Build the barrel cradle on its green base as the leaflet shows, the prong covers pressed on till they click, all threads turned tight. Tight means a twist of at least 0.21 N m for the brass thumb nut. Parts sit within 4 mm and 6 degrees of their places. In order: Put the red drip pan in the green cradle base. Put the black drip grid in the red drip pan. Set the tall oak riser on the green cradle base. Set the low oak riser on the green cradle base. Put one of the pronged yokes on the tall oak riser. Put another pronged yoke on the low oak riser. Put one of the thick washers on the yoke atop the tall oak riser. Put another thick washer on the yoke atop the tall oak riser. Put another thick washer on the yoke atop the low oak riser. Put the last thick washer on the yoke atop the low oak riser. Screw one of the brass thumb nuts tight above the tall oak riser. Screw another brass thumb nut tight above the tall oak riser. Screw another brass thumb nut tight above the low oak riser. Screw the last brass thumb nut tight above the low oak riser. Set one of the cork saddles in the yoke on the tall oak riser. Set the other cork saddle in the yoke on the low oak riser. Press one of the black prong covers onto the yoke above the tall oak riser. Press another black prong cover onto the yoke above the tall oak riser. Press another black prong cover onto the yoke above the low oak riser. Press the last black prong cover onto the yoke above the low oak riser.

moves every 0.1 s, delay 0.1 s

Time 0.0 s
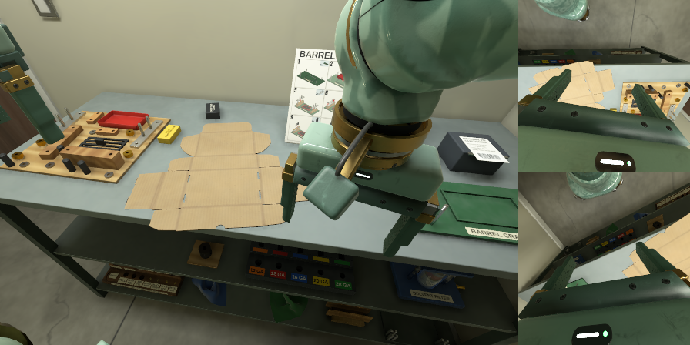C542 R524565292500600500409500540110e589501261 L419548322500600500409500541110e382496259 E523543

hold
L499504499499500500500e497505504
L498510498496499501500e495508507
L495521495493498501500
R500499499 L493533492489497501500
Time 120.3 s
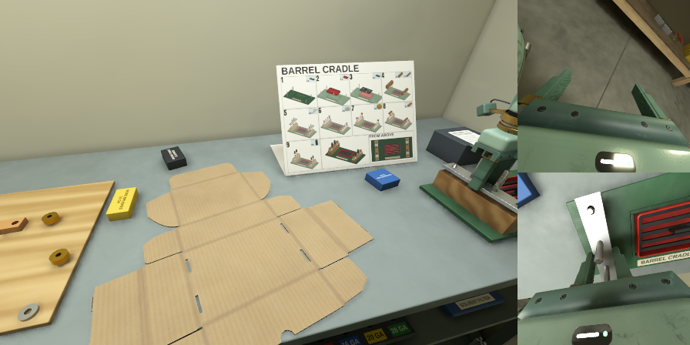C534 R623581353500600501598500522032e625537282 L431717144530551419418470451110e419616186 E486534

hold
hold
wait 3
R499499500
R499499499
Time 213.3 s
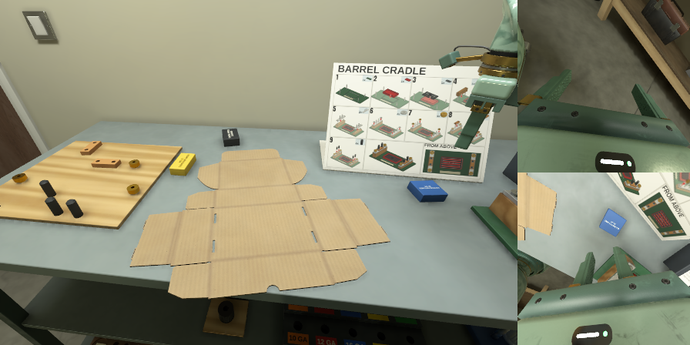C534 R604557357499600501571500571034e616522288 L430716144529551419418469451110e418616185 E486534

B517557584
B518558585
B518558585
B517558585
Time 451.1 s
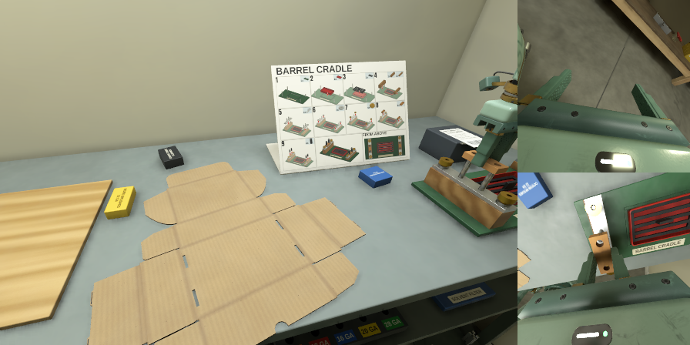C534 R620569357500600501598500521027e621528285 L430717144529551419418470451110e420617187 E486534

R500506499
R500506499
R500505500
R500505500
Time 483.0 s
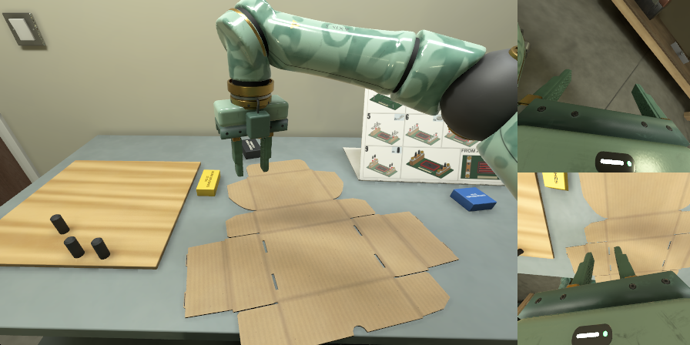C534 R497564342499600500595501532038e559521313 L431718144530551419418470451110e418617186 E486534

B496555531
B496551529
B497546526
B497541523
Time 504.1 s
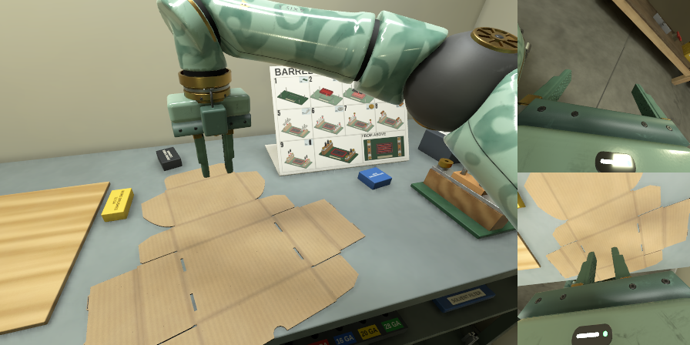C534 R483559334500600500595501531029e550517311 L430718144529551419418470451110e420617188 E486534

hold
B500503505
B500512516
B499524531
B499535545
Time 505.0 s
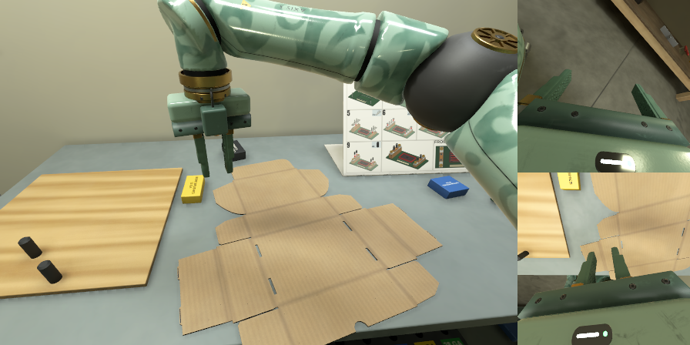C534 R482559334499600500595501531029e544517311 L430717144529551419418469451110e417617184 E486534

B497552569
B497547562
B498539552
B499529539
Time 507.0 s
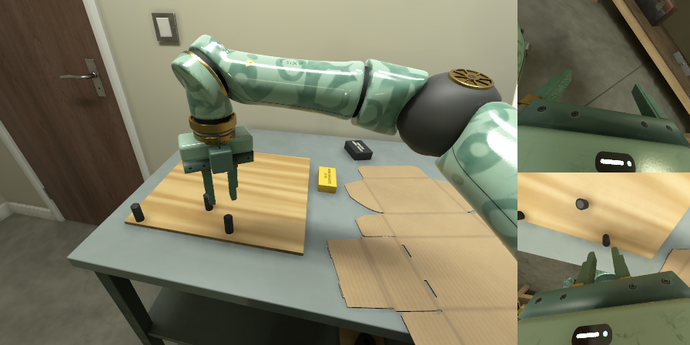C534 R483579335500600500595500531029e553530315 L431718144530551419418470451110e420617188 E486534

R500510499
hold
hold
R500499500
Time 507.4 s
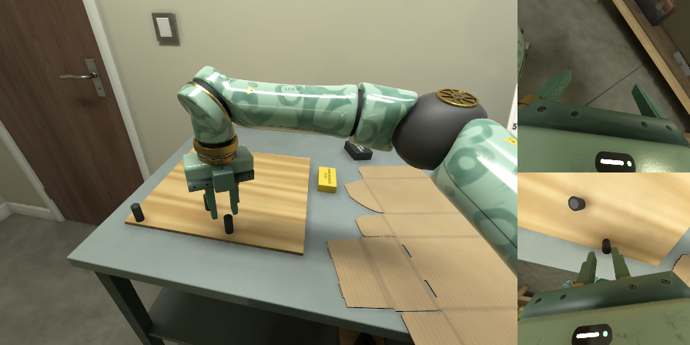C534 R483583335499600500595501531029e554532316 L430718144529551419418470451110e420617188 E486534

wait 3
R501502500
R503506501
R504513501
R504517501500501500500
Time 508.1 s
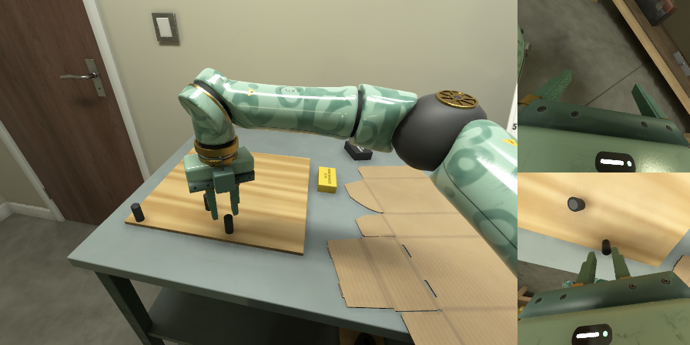C534 R484585335499600500595501531029e554533316 L431718144530551419418470451110e420617188 E486534

R502517500
R501514500
R501510500
R501505500
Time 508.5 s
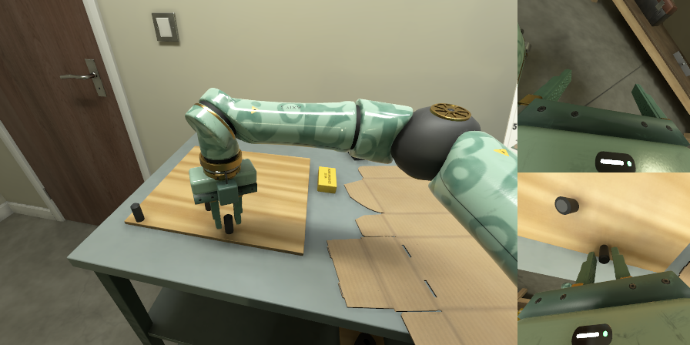C534 R485592335500600500595501530029e555537317 L431718144530551419418470451110e420617188 E486534

R500502500
hold
R500500499
hold
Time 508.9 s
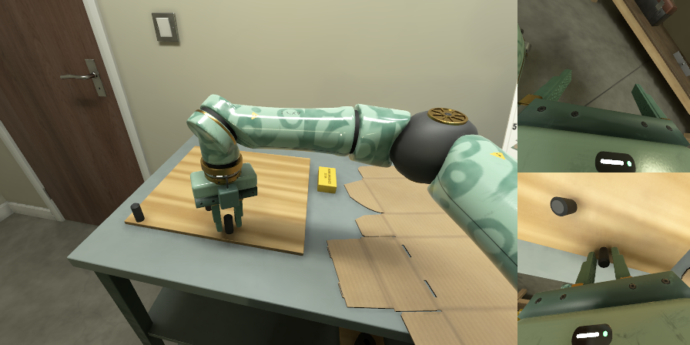C534 R485593335499600500595501530029e555538317 L430718144530551419418470451110e420617188 E486534

R501499499500500500472
hold
R500499500
hold
hold
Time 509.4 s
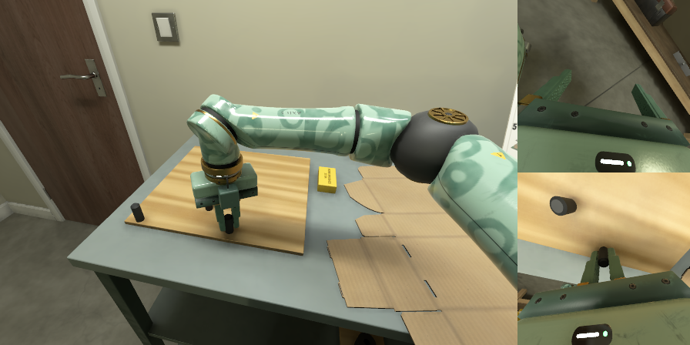C534 R485593335499600500595501530017e555537317 L431718144530551419418470451110e420617188 E486534

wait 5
R500498500
R500491500
R500480500
R500461500
R501446499
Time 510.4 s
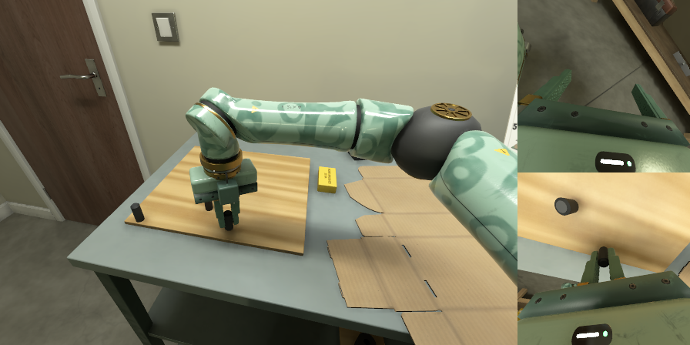C534 R485587335499600500595501530017e555532316 L431718144530551419418470451110e420617188 E486534

R503438499
R508440500
R520451502
R534464504500501500500
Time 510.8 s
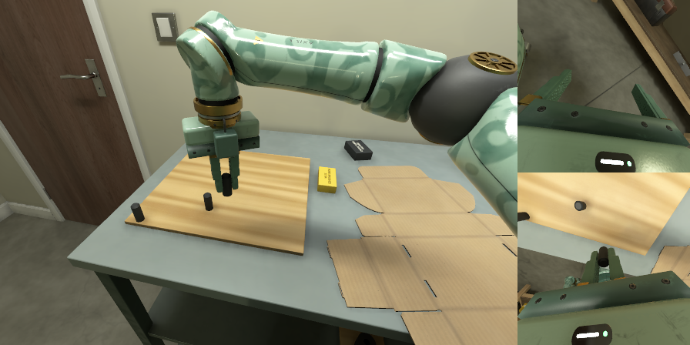C534 R487562336499600500595501531017e557517312 L431718144530551419418470451110e420617188 E486534

R549480507
R560491508
R566498508499501499500
R568499508e555505488
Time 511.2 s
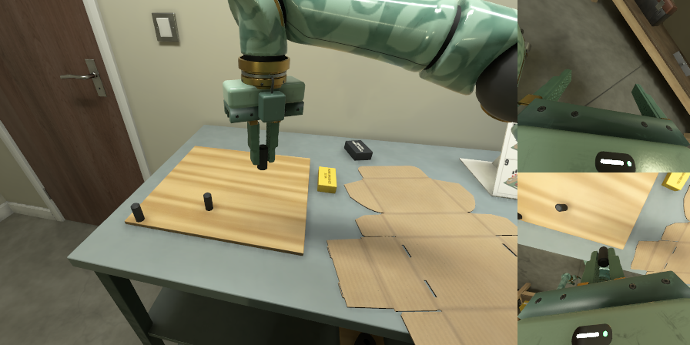C534 R509555338499600500595501530017e577515309 L431718144530551419418470451110e420617188 E486534

R569500509500501499500
R569500509
R569499509500501499500
R569499508500502499500
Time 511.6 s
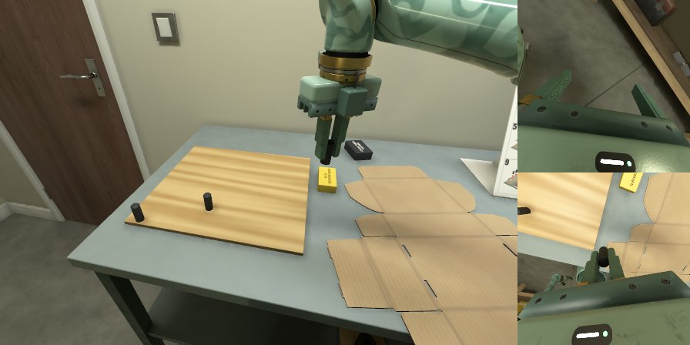C534 R537554342499600501596501529017e598517301 L430718144529551419418470451110e420617188 E486534

R569500509
R569500509
R569500509500501499500
R569499509
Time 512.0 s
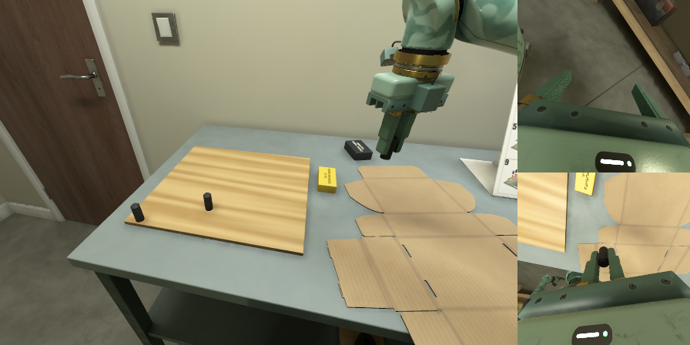C534 R566554346499600501596501527017e613519291 L430718144530551419418470451110e420617188 E486534

R569499509500501499500
R569499509500501499500
R569500509500501499500
R568500509500501499500
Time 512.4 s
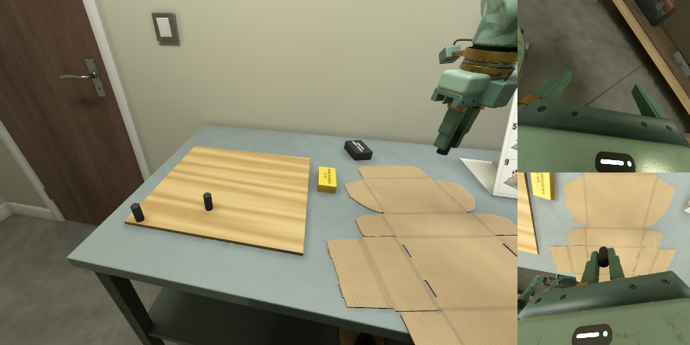C534 R595554350499600501597501525017e619521284 L430718144530551419418470451110e420617188 E486534

R562499508
R553499507
R538499505501501498500
R524499503
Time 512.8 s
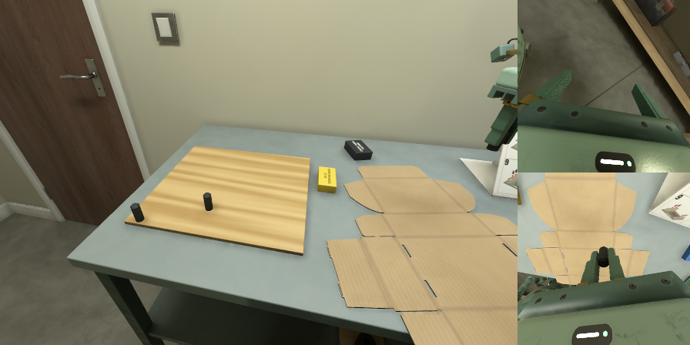C534 R619554353498600501597501525017e620521283 L430718144529551419418470451110e420617188 E486534

R512499502
hold
hold
hold
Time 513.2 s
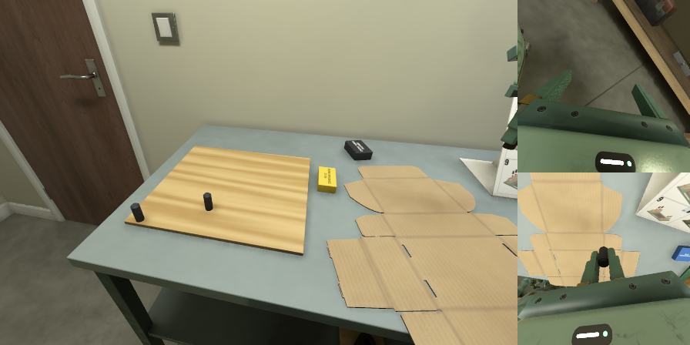C534 R623554353500600501597500524017e619521284 L430718144530551419418470451110e420617188 E486534

B500499499
B501494492
B503483478
B505471462
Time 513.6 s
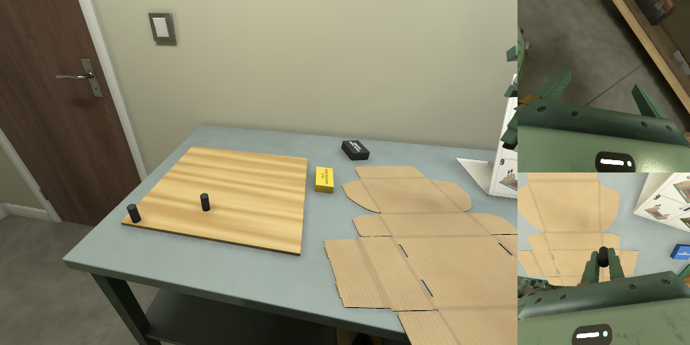C534 R624553353501600501597499524017e620521284 L431718145530551419418470451110e421617188 E486534

B507460448
B508452437
B508447430
B508445428
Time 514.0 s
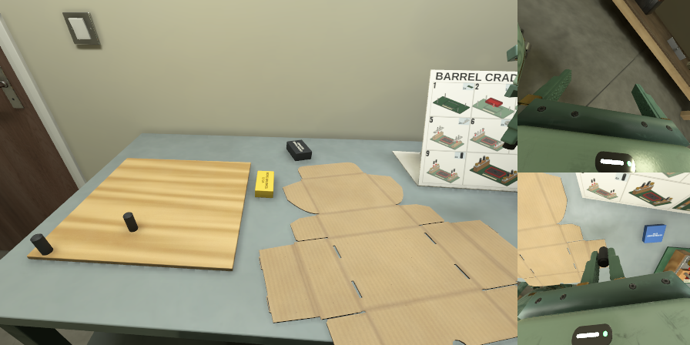C534 R623554353500600501597500524017e620521284 L431718144530551419418470451110e420617187 E486534

B508446430
B507449434
B506457443
B505466455
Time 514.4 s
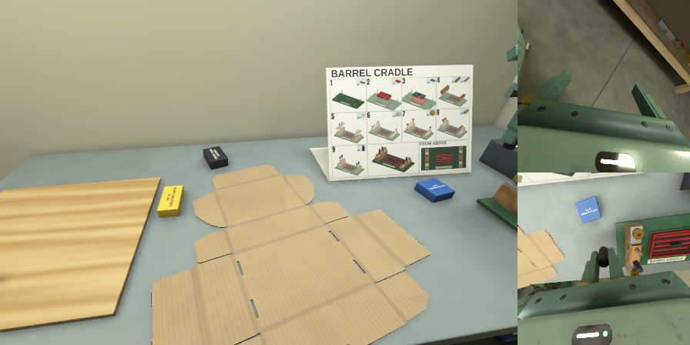C534 R623554353500600501597500524017e619521284 L430717144529551419418469451110e420617187 E486534

B504478471
B502490487
hold
hold
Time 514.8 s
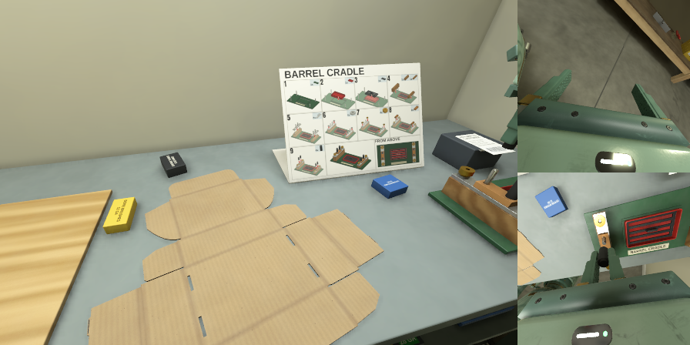C534 R623554353500600501597500524017e619521284 L430717144529551419418469451110e420617188 E486534

hold
hold
hold
hold
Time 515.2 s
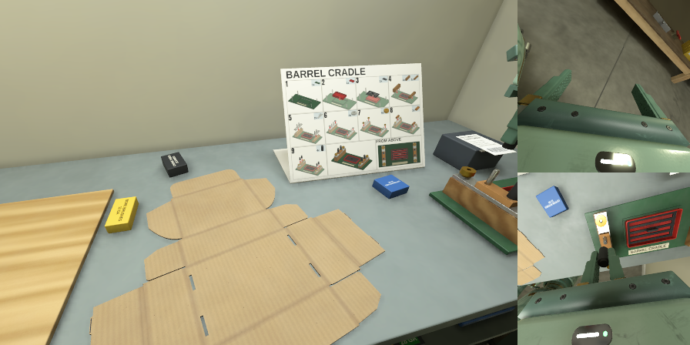C534 R623554353500600501597500524017e619521284 L430718144529551419418470451110e420617188 E486534

R501504499
R502509499
R503515498
R504518498
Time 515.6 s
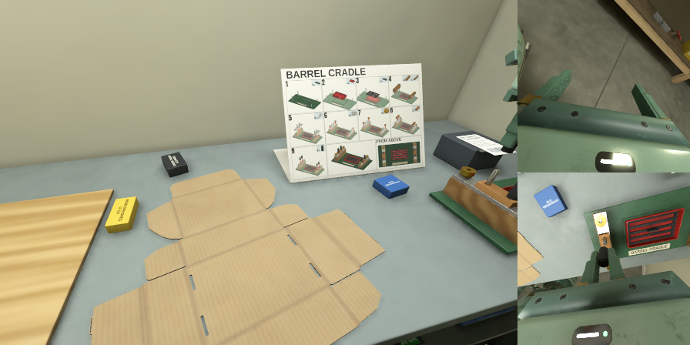C534 R624557353500600501597500524017e621523283 L430718144529551419418470451110e420617188 E486534

R503516498499501500500
R502511498
hold
hold
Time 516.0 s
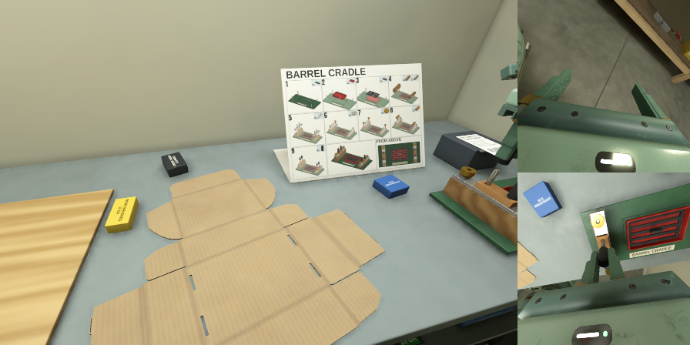C534 R625562352500600500597500523017e622526282 L430718144529551419418470451110e420617188 E486534

hold
R500500500
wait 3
R500500500
R500503500
R499505499
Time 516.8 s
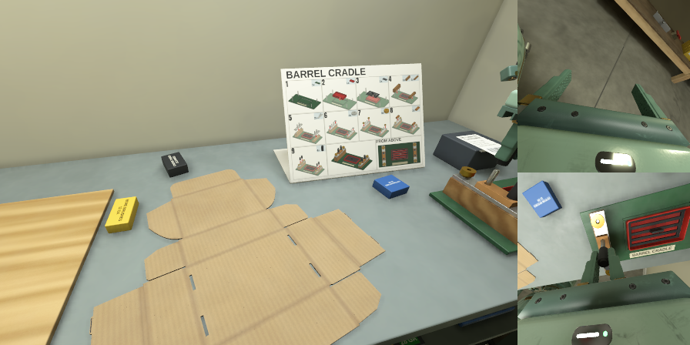C534 R625563353500600500597500523017e622526282 L430718144529551419418470451110e420617188 E486534

R499505499
R499505499
R500505500
R500506500
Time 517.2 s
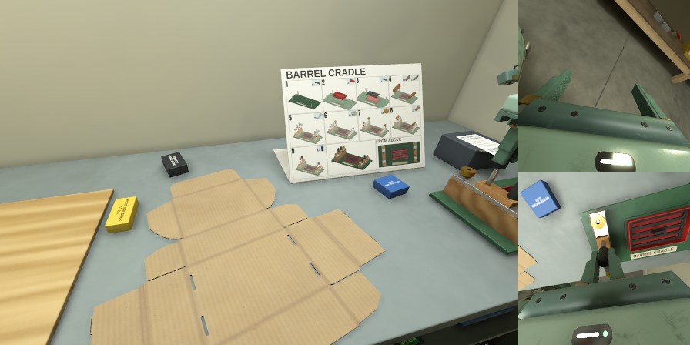C534 R625565353500600500597500523017e623527282 L430718144529551419418470451110e420617188 E486534

R500506500
R500505499
R500505499
R500505500
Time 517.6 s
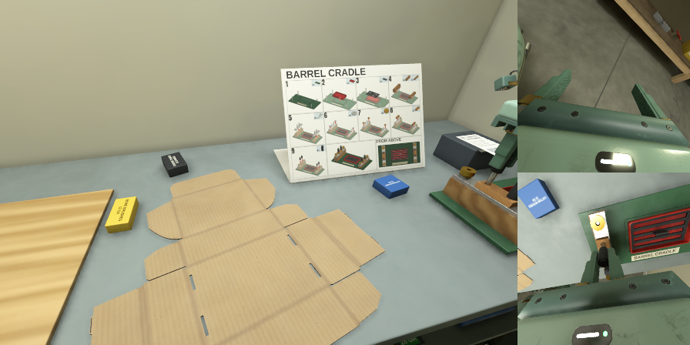C534 R625568353500600500597500523017e624528282 L430718144529551419418470451110e420617188 E486534

R500505500
R500505500
R500506499
R500506499
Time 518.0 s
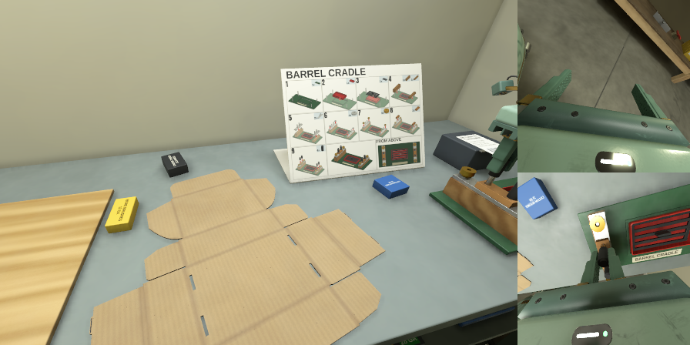C534 R625570353500600500597500523017e624530281 L430718144529551419418470451110e420617188 E486534

R500505500
R500505500
R500505500
R500506499
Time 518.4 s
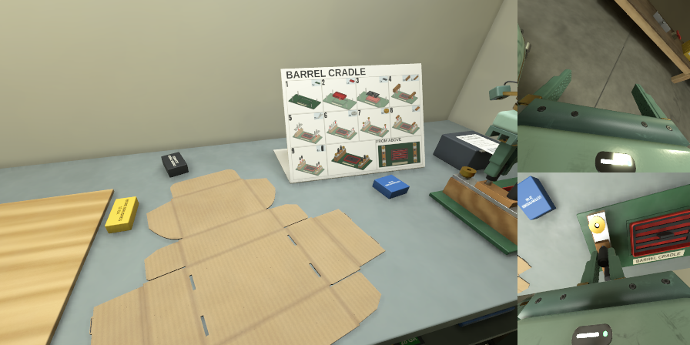C534 R625573353500600500597500523017e624531281 L430718144529551419418470451110e420617188 E486534

R500506499
R500506500
R500503500
hold
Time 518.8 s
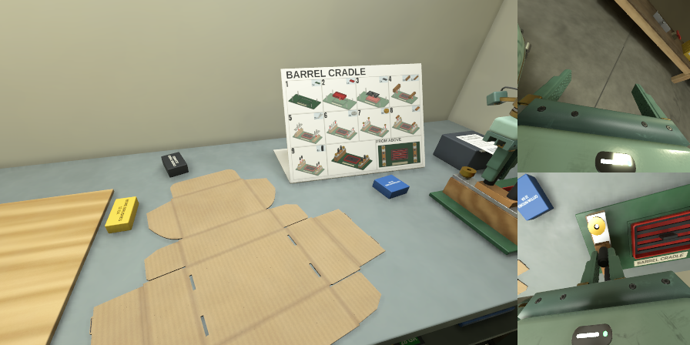C534 R625575353500600500597500523017e625532281 L430718144529551419418470451110e420617188 E486534

hold
R500503500
R500504500500500499500
R500506499
R500508499500500500500
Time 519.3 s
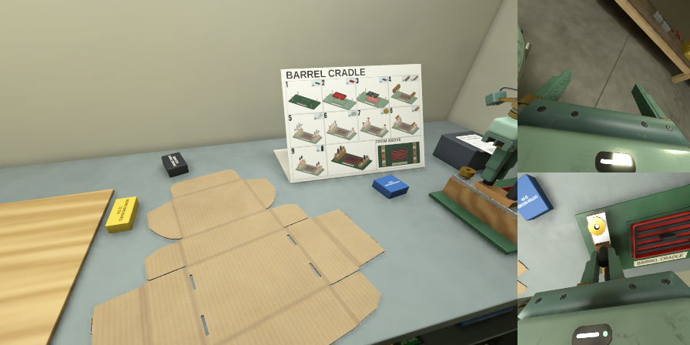C534 R625575353501600501597499523017e625532281 L431718145530551419418470451110e420617188 E486534

R500509500
R500510500
hold
hold
R500505499500500500500
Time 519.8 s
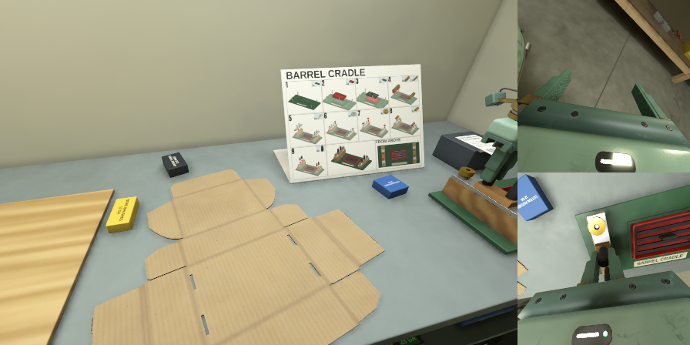C534 R625575353501600502597499523017e625532281 L431718145530551419418470451110e420617188 E486534

R500502499
R500499499
R500498499
hold
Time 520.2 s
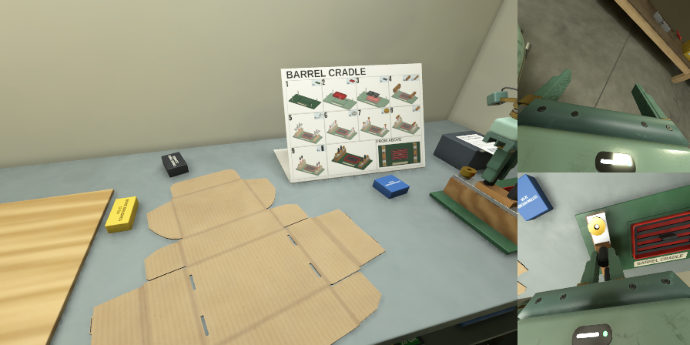C534 R625575352501600502597499523017e625532280 L430717144529551419418470451110e420617187 E486534

hold
R499497500500500499511
hold
R500498499
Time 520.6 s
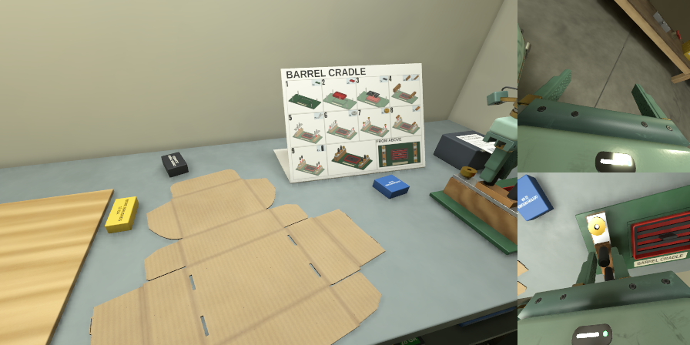C534 R624574353501600502597499523028e625532280 L430718144529551419418470451110e420617188 E486534

hold
hold
hold
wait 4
R500495500
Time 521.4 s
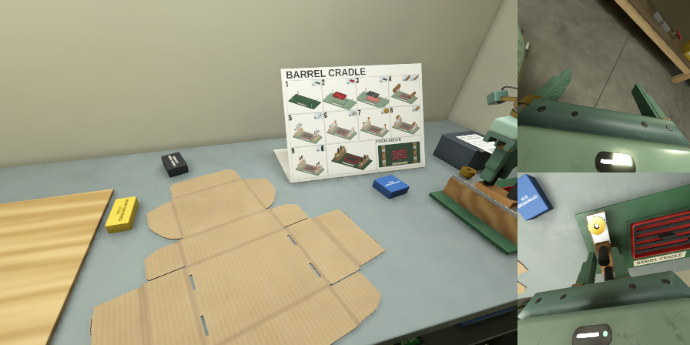C534 R625575352501600502597498523028e625532280 L430718144529551419418470451110e420617188 E486534

R500486500
R499470500
R498453500
R491446501500501500500
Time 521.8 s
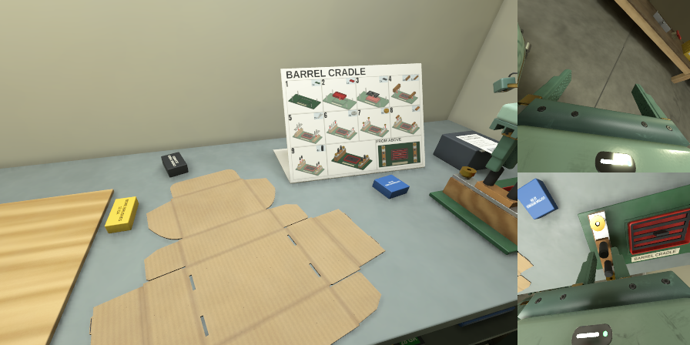C534 R624563353501600502597499523028e623527282 L430717144529551419418470451110e420617188 E486534

R480451504500502500500
R465464507500503500500
R450479511500504500500
R443490512499505501500
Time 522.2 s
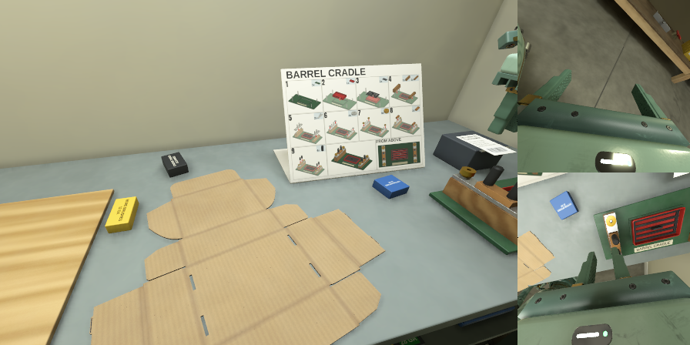C534 R610547355501600502598499519028e615517287 L430718144529551419418470451110e420617188 E486534

R444496512499505501500
R454499510500504501500
R469499507
R484499503500501501500
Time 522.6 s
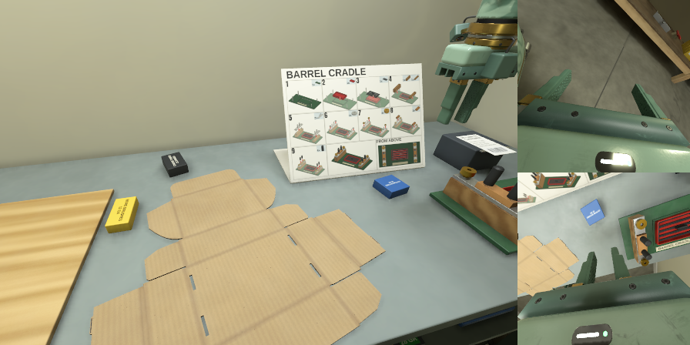C534 R591546360500600501599500514028e608515293 L431718144530551419418470451110e420617188 E486534

R494500501
hold
hold
hold
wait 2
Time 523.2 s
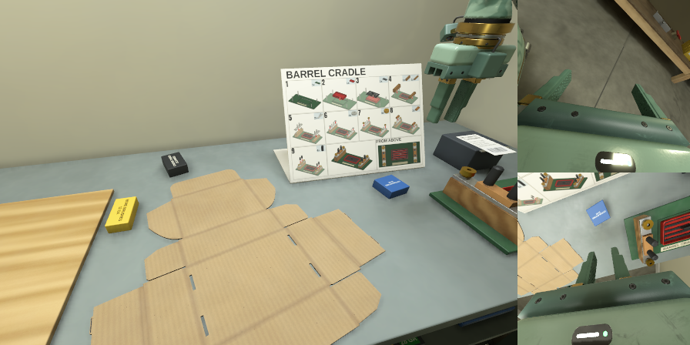C534 R589546360500600501599500513028e607515294 L430718144529551419418470451110e420617188 E486534

B499504505
B498510514
B497518525
B495526536
